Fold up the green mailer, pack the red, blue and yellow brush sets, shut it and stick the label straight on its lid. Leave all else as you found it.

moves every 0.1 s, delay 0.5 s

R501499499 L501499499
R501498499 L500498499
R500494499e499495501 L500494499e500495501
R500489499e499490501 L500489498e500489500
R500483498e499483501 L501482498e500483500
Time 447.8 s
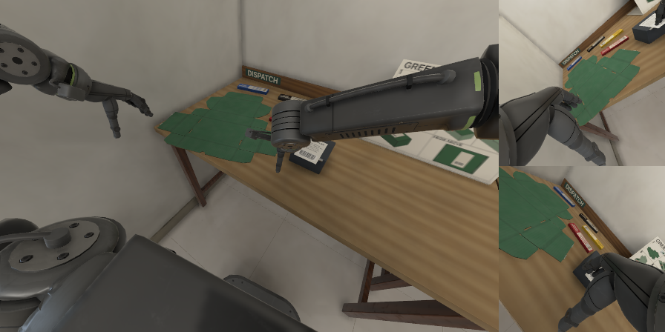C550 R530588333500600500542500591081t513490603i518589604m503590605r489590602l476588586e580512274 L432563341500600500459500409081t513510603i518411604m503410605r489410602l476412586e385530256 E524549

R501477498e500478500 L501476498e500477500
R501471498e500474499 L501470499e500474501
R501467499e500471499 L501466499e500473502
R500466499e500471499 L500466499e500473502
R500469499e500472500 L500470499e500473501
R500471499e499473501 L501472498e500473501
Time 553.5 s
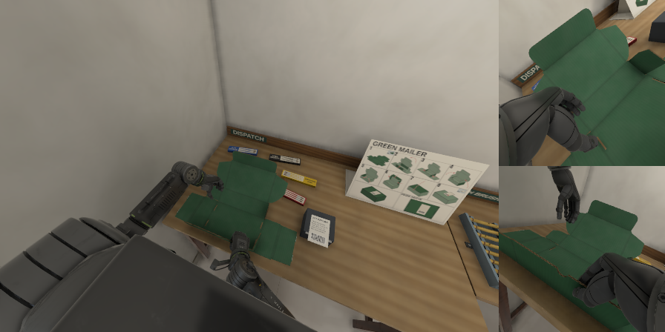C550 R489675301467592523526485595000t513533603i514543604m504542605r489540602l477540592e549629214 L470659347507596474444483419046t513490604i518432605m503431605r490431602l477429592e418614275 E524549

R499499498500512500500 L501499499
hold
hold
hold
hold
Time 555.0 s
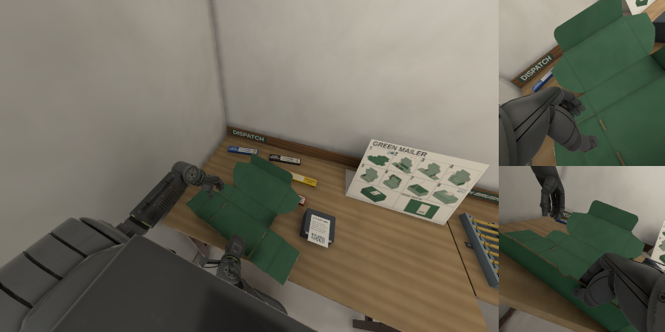C550 R487675300475592531550485585000t513533603i514543604m504542605r489540602l477539591e542628216 L470659347507596474444483419046t513490604i518432605m503431605r490431602l477429592e418614275 E524549

hold
Rt501520491i502488495m500493497r501497499
Rt500508497i500495498m501497499r500499499
Rt499500500i496500499m501500500r500501500l500501500
Rt499499500i494501499m501502500r500502500l500502500
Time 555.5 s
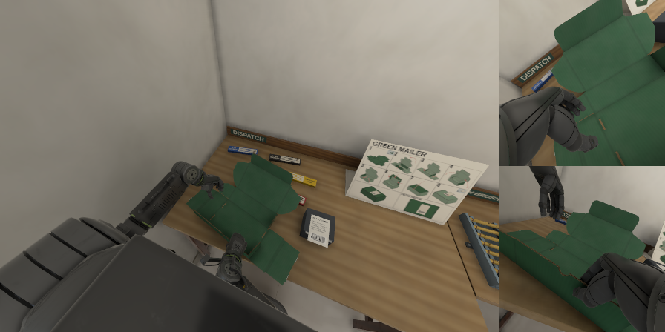C550 R487675301475592531550485586000t513533603i514543604m504542605r489540602l477539591e544628218 L470659348507596474444483419046t513490604i518432605m503431605r490431602l477429592e418614275 E524549

Rt499499499i497502499m501503499r500502500l500503500
Rt499498500i499502500m500503500r500503500l500503500
Rt499495500i499506500m500507500r500506500l499506500
R500500499t499488501i500512501m500511501r499516500l499515501
Rt500484501i501516501m500514501r500520501l499520501
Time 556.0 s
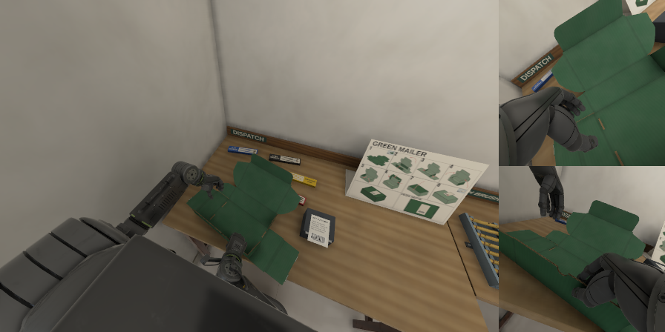C550 R487675301475592531550485585000t514532604i517544605m503542605r489540602l477539591e544628218 L470659348507596474444483419046t513490604i518432605m503431605r490431602l477429592e418614275 E524549

Ri502515501m500516500l499517501
Rr501511500l501514500
Rt500497500i502505500
Ri502502500m500503500
hold
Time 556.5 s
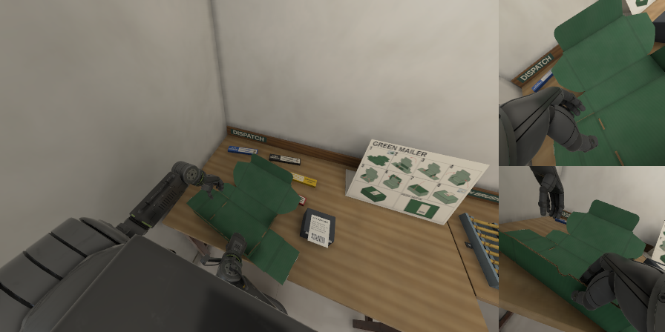C550 R487675301475592531550485585011t513526604i514550604m503549605r489547602l477547591e544628218 L470659347507596474444482419046t513490604i518432605m503431605r490431602l477429592e418614275 E524549

hold
hold
hold
hold
R501498498
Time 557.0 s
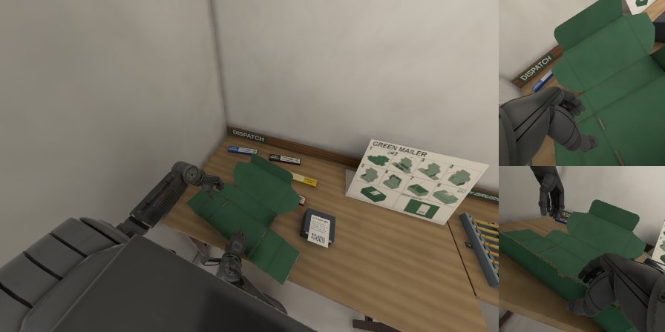C550 R487676301475592531550485585040t513513605i517565605m503566605r489566602l477568592e544628218 L470659347507596474444483419046t513490604i518432605m503431605r490431602l477429592e418614275 E524549

R502487494501500500500e507501499
R503473488e511502494
R503460482501499500500
R504453479
R503462483e501500482
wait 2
R501497498501500499500
hold
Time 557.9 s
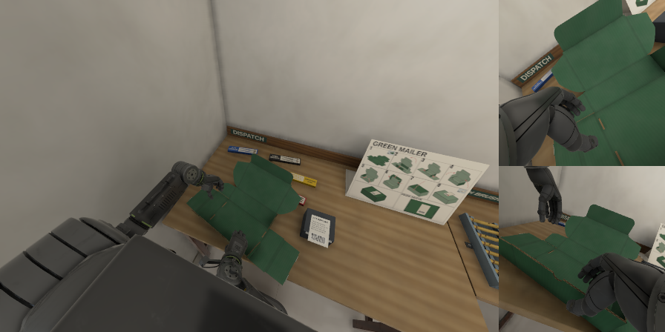C550 R488669299475592531550485585040t513513605i517566605m503566605r489566602l477568592e546628216 L470659347508596474444482419046t513490604i518432605m503431605r490431602l477429592e418614275 E524549

hold
hold
R506499510497494496500t500498500i500502500m500502500r500502500l500502500 L496505516497501502500e498491523
R512499522493489492500t500497500i500503500m500503500r500503500l500503500 L491511533493502503500e503486543
R517499533490484488500 L487516548490503505500e509480560
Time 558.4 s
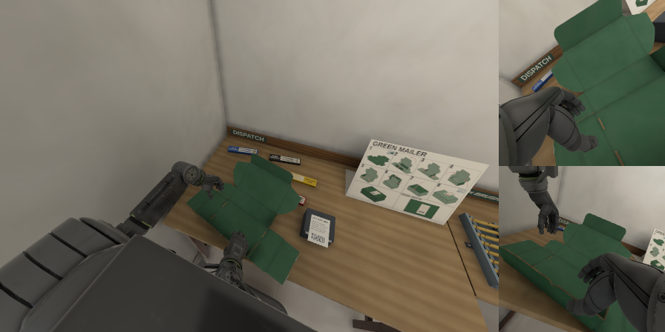C550 R488660295475592531549484586040t513513605i517566605m503566605r489566602l477568592e547628212 L470659347507596474444483419046t513490604i518432605m503431605r490431602l477429592e418614275 E524549

R519500537488483487500 L484518555489503506500e520480563
R519500537488482486500 L483517556489503506500
R518501534489483487500e514492548 L484515552490503506500
R516507530491484488500e518489549 L489509536
R514516525492486490500e519487546 L494504519
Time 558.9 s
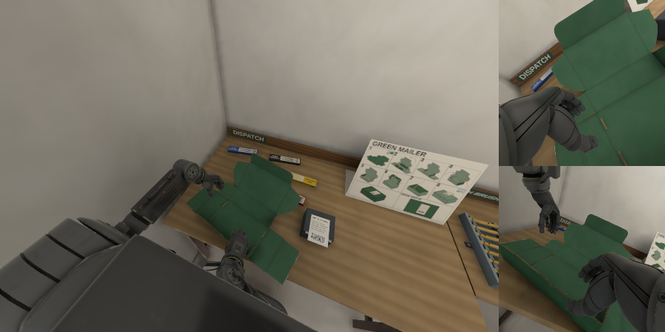C550 R490660298477593528544484588043t513512605i518567605m503567605r489567602l477570592e548628215 L469661352506596471444479420046t513490604i518432605m503431605r490431602l477429592e418613281 E524549

R511533518494490492500e515488536
R507549511496494495500e510490527
R504557505e506491523
R503557501e502491521
R503546500e500492517 L501499499
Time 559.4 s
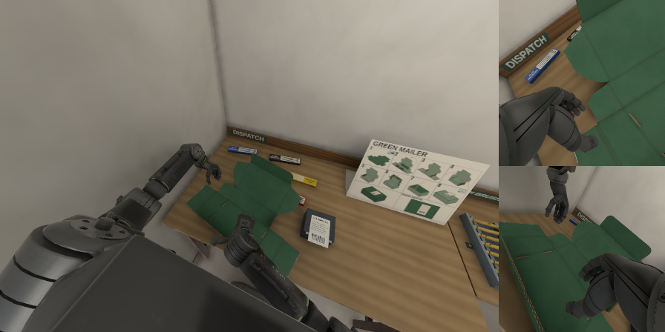C550 R497661310490599509521493598046t513510605i518568605m503569605r489569602l477571592e553626231 L462668371498590457442464427046t513490604i518432605m503431605r490431602l477429592e430605303 E524549

R503532499e498494512
R502518499e498497507
hold
hold
hold
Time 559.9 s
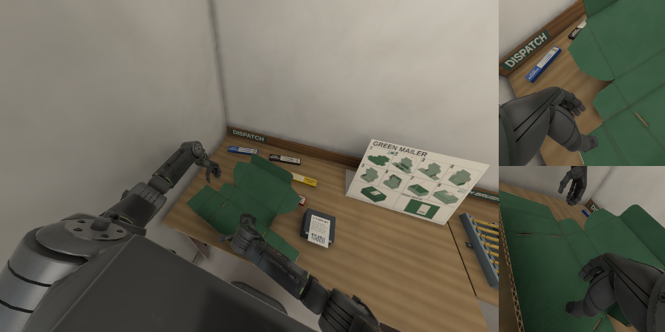C550 R500679315497600502511498599046t513510605i518568605m503569605r489569602l477571592e557622243 L462668373496590457442463427046t513490604i518432605m503431605r490431602l477429592e432604306 E524549

hold
hold
hold
Rt501501501 L507515505
L514529509
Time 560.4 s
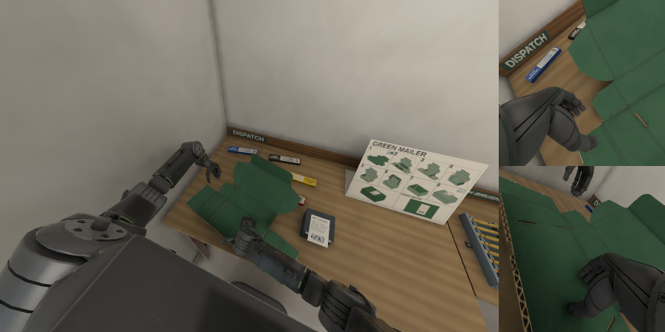C550 R500686316496600502511498599047t512510604i518568605m503569605r489569602l477571592e557621248 L462668374496590457442463427046t513490604i518432605m503431605r490431602l477429592e432604307 E524549

Rt501501501 L521536505
Rm501500501 L522533497
L518521484
Rt501502500 L511508476501500499500
Rm500501501 L503494472503500498500
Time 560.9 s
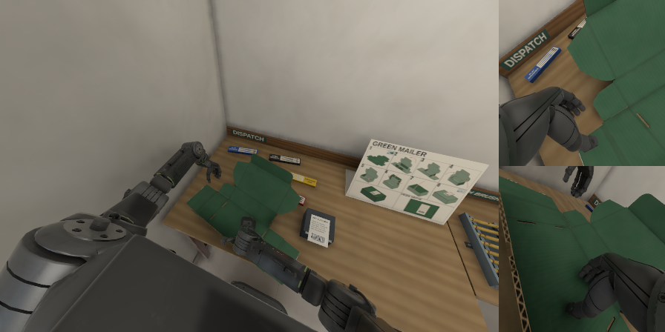C550 R500686316496600502511499599047t512510604i518568605m503569605r489569602l477571592e557621248 L463672375497590457442463427046t513490604i518432605m503431605r490431602l477429592e436604309 E524549

L497483472504500497500
Rt501503500 L497476472505500496500
L501475471505500495500
L508477470506500495500
L514480470506500495500
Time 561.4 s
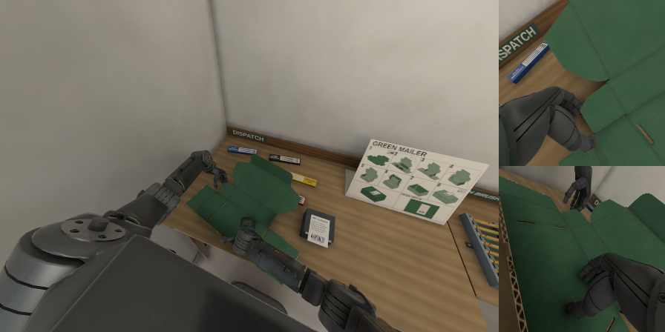C550 R500685316496600502511499599047t513509605i518568605m504568605r489569602l477571592e557621247 L469680371497590457442463427046t513490604i518432605m503431605r490431602l477429592e440607307 E524549

L520486471506500495500
L525491473506500494500
L528499476506501494500
L530505479506501495500i501500501
L531511483506501495500
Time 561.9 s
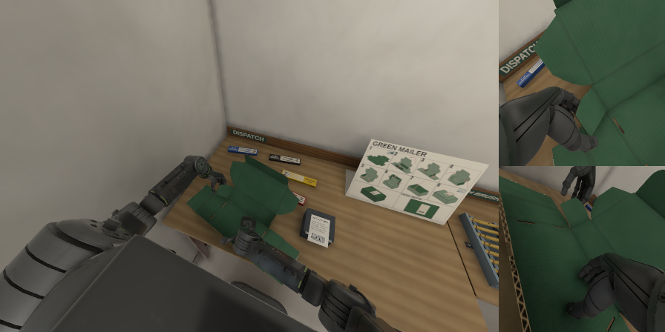C550 R500686316496600502511499599047t512509604i518568605m503569605r489569602l477571592e557621248 L470672360502593464441472424046t513490604i517431605m503431605r490431602l477429592e426611294 E524549

Rt502503501m500500502 L530516488506500495500
L527520493505500495500
L522521497505500496500
L514516499
Rt502504500m500501501 Li500500499
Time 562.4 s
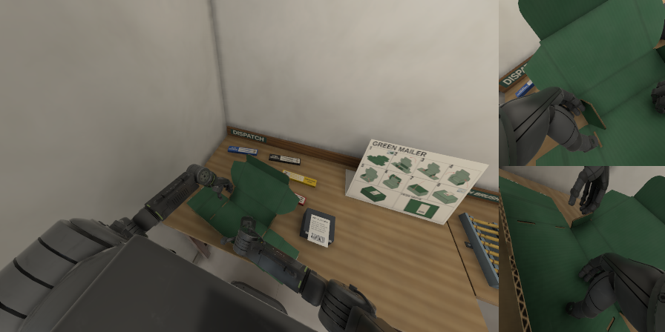C550 R500686316496600502511498599047t512509604i518568605m503569605r489569602l477571592e557621248 L481671351509596473439484422046t513490604i518431606m503431605r490431602l477429592e423615283 E524549

hold
hold
Li500499500
Rm500501500 L499498500
L489487501497500502500
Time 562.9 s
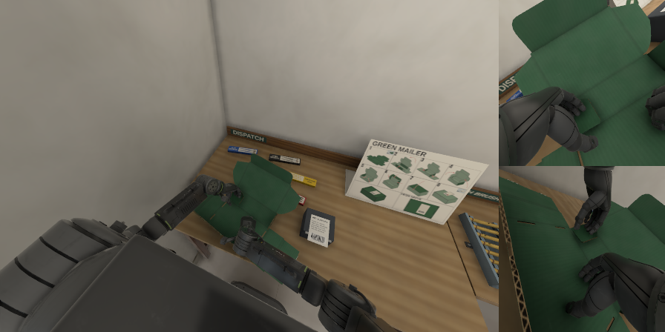C550 R500685317496600502511498599046t512510605i518568605m503568606r489569602l477571592e557621248 L488677349514597479438491422046t513490604i518432606m503431605r490431602l477429592e427618281 E524549

L478475504494500504500i499499500
L466467511492500505500
L458466516493500505500i499498500
Rt502503500m500500501 L454471513497500502500i500499500
L454478503503500498500
L455486489510500493500i501501500
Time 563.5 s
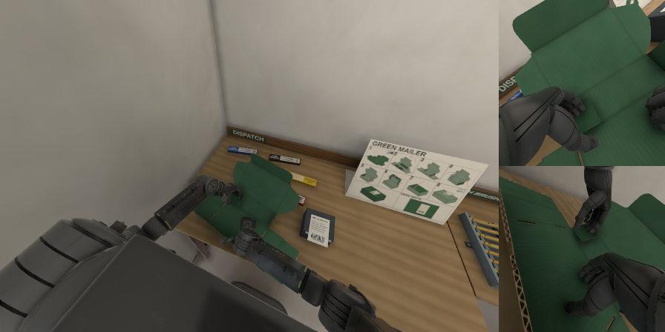C550 R500685316496600502511499599046t512510605i518568605m503569605r489569602l477571592e557621248 L486675349512597477438489422046t513490604i518432605m503431605r490431602l477429592e425617281 E524549

L457491477516500489500
L458494470520500487500
Rt502504500 L458496467522500486500e473488433
L458497466522500486500e484492431
L457499467522499486500
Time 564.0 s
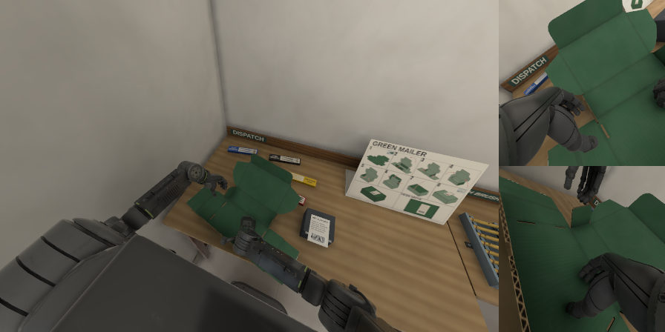C550 R500685316496600502511499599047t512509604i518568605m503568605r489569602l477571592e557621248 L469664352512596476439488422046t513490604i517431605m503431605r490431602l477429592e414610281 E524549

L460504470520498487500
L466511475518498489500
L479524483513499492500
Rt503504500 L494535494
Rm501499501 L508532507502499499500
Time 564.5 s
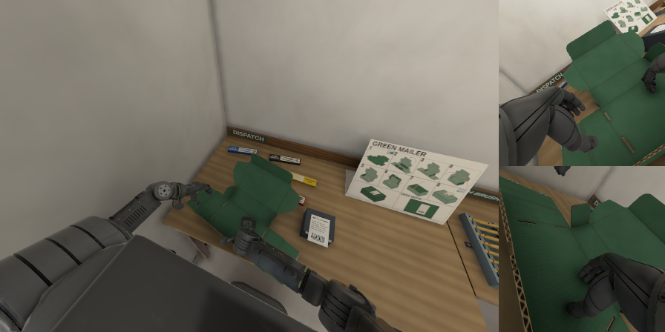C550 R500685317496600502511498599046t512510604i518568605m503569605r489569602l477571592e557621248 L455662343529596499438518423046t513490604i518431605m503431605r490431602l477429592e404606262 E524549

L519523517498499502500
Rt503503501 L527511522495500505500
L532503522493500506500
L536499517492500506500t500499500
L539498510492500506500
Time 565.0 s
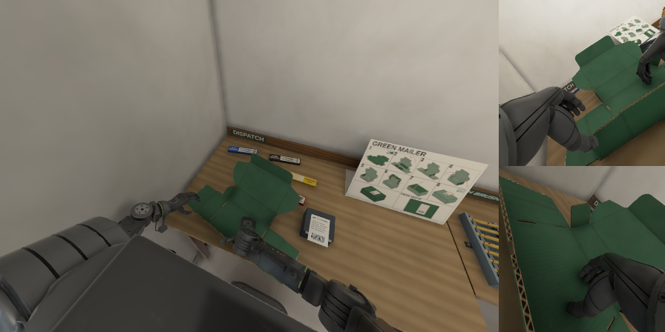C550 R500685317496600502511498599046t512510604i518568605m503570605r489569602l477571592e557621248 L445669336541590518443540428046t513490604i518431605m503431605r490431602l477429592e411611246 E524549

Rm500499500 L540499501492500506500
Rt502504500 L539499492492500506500t502498500
L534498482493499506500t503498500
L527497474493499506500t503497500
L518499468493499506500
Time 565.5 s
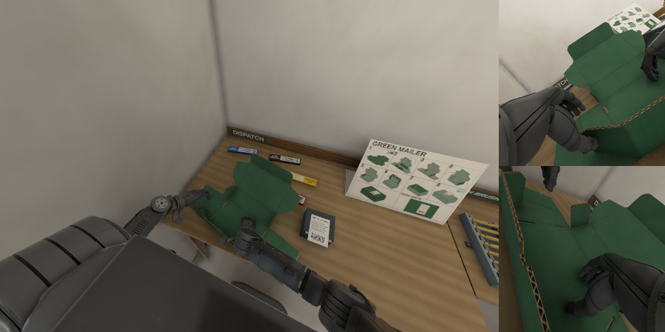C550 R500685317497600502511498599046t513510605i518568605m504569605r489569602l477571592e557621248 L456673343535593511441531425047t511491604i518431605m503431605r490431602l477429592e413613255 E524549

L511501466493500505500
Rm500499501 L506504467493500505500t503499500
L502505470493500505500
L501504479t502501500
L500503488t501502501
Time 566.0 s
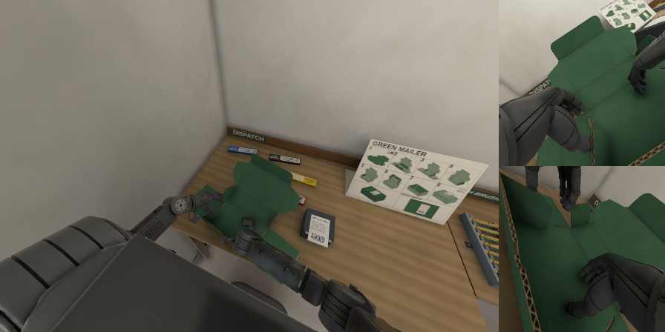C550 R500685317496600502511499599046t513510605i518568605m504569605r489569602l477571592e557621248 L470673336526597500439517423045t512489604i518431605m503431605r490431602l477429592e412613255 E524549

hold
Lt500503501
hold
L501499502t499502500
L501495513503500498500
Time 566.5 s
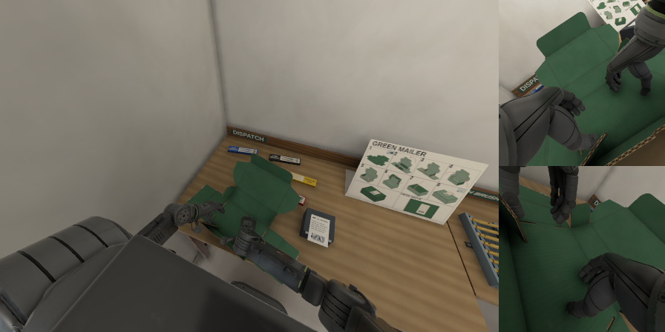C550 R500685317496600502511498599046t513510605i518568605m503569605r489569602l477571592e557621248 L471674326521598493438507422044t514488604i518431605m503431605r490431602l477429592e412613250 E524549

L501491526505500496500t499502499
L497485536507500495500
L493480539507500494500t499501499
L489470535507500495500
L487464527506500496500t500499500
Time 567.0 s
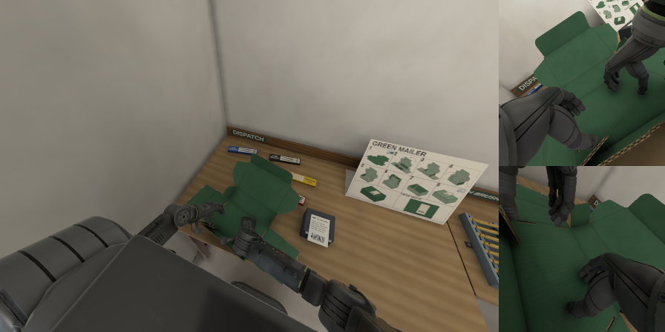C550 R500685317496600502511498599046t513510605i518568605m503569605r489569602l477571592e557621248 L471674326521598493438508422046t514490605i518431605m503431605r490431602l477429592e412613250 E524549

L490469517
hold
L499492503501500499500
hold
hold
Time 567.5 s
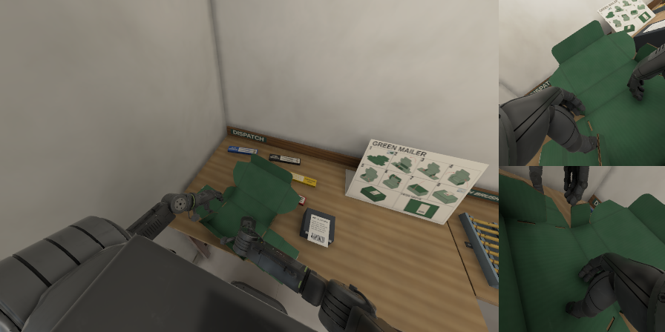C550 R500685317496600502511498599046t513510605i518568605m503569605r489569602l477571592e557621248 L469667339527596501439518423047t513491604i518431605m503431605r490431602l477429592e410612257 E524549

Rm500498500
hold
hold
Rt503504500 L500501501
hold
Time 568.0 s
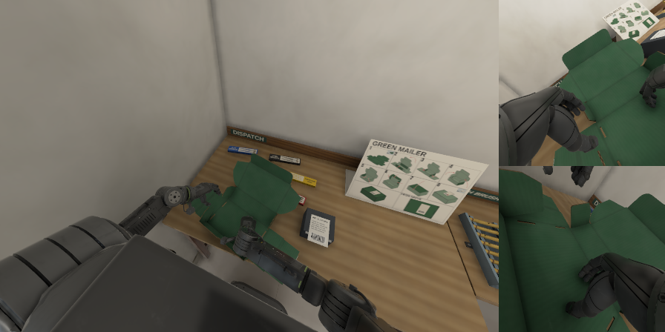C550 R500685317496600502511498599046t513510605i518568605m503569605r489569602l477571592e557621248 L467661342529596503439521423046t513490604i518431605m503431605r490431602l477429592e407609259 E524549

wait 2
R501485498t503502500i500503500m500501500r500503500l500502500e508498503 L508500495500507503500
R501463498e516496506 L517499489500513507500
R501442498501499500500t501499500i500502500m500502500e522494508 L523498485501519509500
R504435495501498500500t498497500m500502500e524493507 L526498481501521510500
R511443490501494500500t498496500 L526498480501521510500
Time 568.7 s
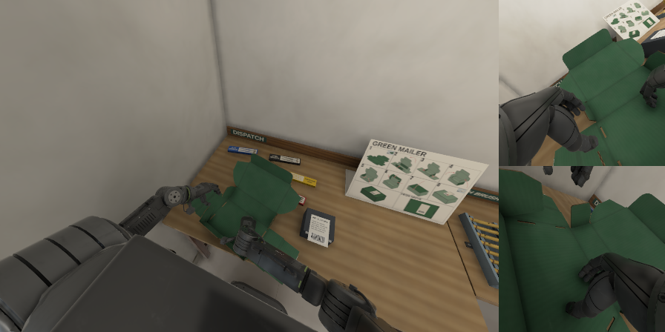C550 R500685317496600502511499599047t513510604i518568605m503569605r489569602l477571592e557621248 L467661342529596503439521423046t513490604i518431605m503431605r490431602l477429592e407609259 E524549

R517455484502489501500t498497500 L526498480501521510500
R524470478504484501500 L524500482501520510500
R530481473505480502500 L522504483501519509500
R534488470505478502500 L520512485501517508500
R536491468505477502500e561483478 L518522486501515507500
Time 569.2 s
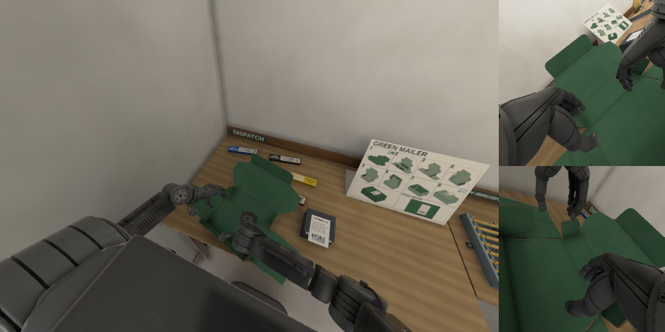C550 R501667315496600503509497600049t514509604i518571605m503571605r489572602l477573592e565619249 L474661336519598499422514439046t513490604i518431605m503431605r490431602l477429592e406608263 E524549

R536492468506476502500e560477477 L513537489500511505500
R534493469505477502500 L508550493
R525494477504483501500 L504555496
L502552498
L500541498
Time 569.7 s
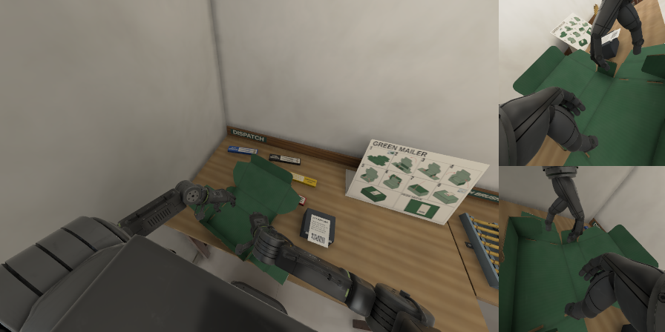C550 R512659306493599508484491598051t513508604i518571605m503571605r489572602l477573592e586615242 L482664330506600498408504461046t513490604i518431605m503431605r490431602l477429592e408609270 E524549

L499529499
L499517499
hold
hold
L500508498500500500500
